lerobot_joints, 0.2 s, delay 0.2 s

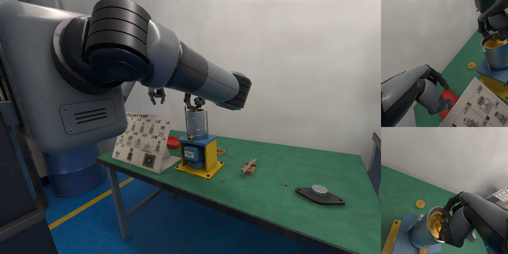R joints 63 27 -61 104 32 -109 97, 572 11 304, 0 -1 -100, 91 -41 0, 0, tips 17 34 107, 25 58 109, 6 44 72, -13 40 64. L joints 25 18 3 122 25 -107 3, 553 255 340, 1 1 -100, -97 26 0, 12, tips 17 -27 124, 25 -66 125, 6 -44 75, -13 -40 66. Torso joints 682. Base. Camera -95 -498 456, 74 61 -27, 62 -78 -8
{"right_j1.pos": 63.1, "right_j2.pos": 27.2, "right_j3.pos": -61.3, "right_j4.pos": 104.4, "right_j5.pos": 32.3, "right_j6.pos": -109.1, "right_j7.pos": 97.3, "right_grip.pos": 0, "right_thumb_x.pos": 16.9, "right_thumb_y.pos": 34.1, "right_thumb_z.pos": 107.1, "right_index_x.pos": 24.9, "right_index_y.pos": 57.6, "right_index_z.pos": 108.9, "right_middle_x.pos": 5.6, "right_middle_y.pos": 43.9, "right_middle_z.pos": 71.8, "right_ring_x.pos": -13.2, "right_ring_y.pos": 40.4, "right_ring_z.pos": 63.8, "left_j1.pos": 24.7, "left_j2.pos": 18.0, "left_j3.pos": 3.2, "left_j4.pos": 122.2, "left_j5.pos": 24.9, "left_j6.pos": -107.3, "left_j7.pos": 3.0, "left_grip.pos": 12, "left_thumb_x.pos": 16.6, "left_thumb_y.pos": -26.6, "left_thumb_z.pos": 123.7, "left_index_x.pos": 25.3, "left_index_y.pos": -66.5, "left_index_z.pos": 125.2, "left_middle_x.pos": 5.6, "left_middle_y.pos": -43.6, "left_middle_z.pos": 74.5, "left_ring_x.pos": -13.1, "left_ring_y.pos": -40.4, "left_ring_z.pos": 66.3, "t1.pos": 682.4, "forward.pos": 0.0, "left.pos": 0.0, "turn_left.pos": 0.0}

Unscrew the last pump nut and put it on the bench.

{"right_j1.pos": 59.9, "right_j2.pos": 42.6, "right_j3.pos": -58.3, "right_j4.pos": 112.3, "right_j5.pos": 46.3, "right_j6.pos": -74.5, "right_j7.pos": 50.3, "right_grip.pos": 0, "right_thumb_x.pos": 18.0, "right_thumb_y.pos": 38.3, "right_thumb_z.pos": 106.3, "right_index_x.pos": 24.8, "right_index_y.pos": 54.0, "right_index_z.pos": 106.7, "right_middle_x.pos": 5.6, "right_middle_y.pos": 43.9, "right_middle_z.pos": 66.8, "right_ring_x.pos": -13.2, "right_ring_y.pos": 40.4, "right_ring_z.pos": 60.2, "left_j1.pos": 24.7, "left_j2.pos": 18.0, "left_j3.pos": 3.3, "left_j4.pos": 122.0, "left_j5.pos": 24.9, "left_j6.pos": -107.2, "left_j7.pos": 2.9, "left_grip.pos": 12, "left_thumb_x.pos": 16.6, "left_thumb_y.pos": -27.0, "left_thumb_z.pos": 123.2, "left_index_x.pos": 25.3, "left_index_y.pos": -66.1, "left_index_z.pos": 125.5, "left_middle_x.pos": 5.6, "left_middle_y.pos": -44.1, "left_middle_z.pos": 73.9, "left_ring_x.pos": -13.2, "left_ring_y.pos": -40.4, "left_ring_z.pos": 66.4, "t1.pos": 682.3, "forward.pos": 0.0, "left.pos": 0.0, "turn_left.pos": 0.0}
